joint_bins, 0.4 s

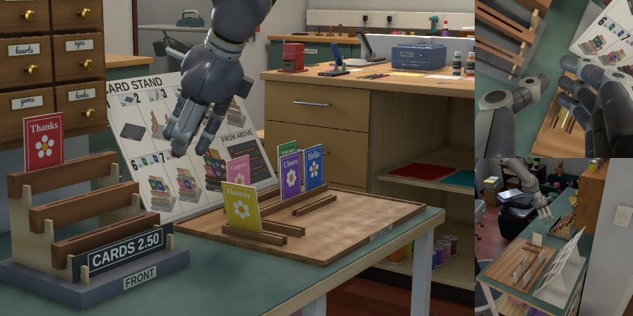R joints -56 32 -48 115 5 22 86, 644 79 198, 45 -21 -87, 6 -96 26, 11, tips 0 -18 176, 30 16 178, 0 16 178, -30 16 179. Torso joints 761. Base. Camera 173 1230 448, 30 -93 -22, -95 -31 0

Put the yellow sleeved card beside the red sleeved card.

107 151 103 139 137 144 167 18 128 128 128 128 128 128 128 128 128 128 128 128 128 128 128 128
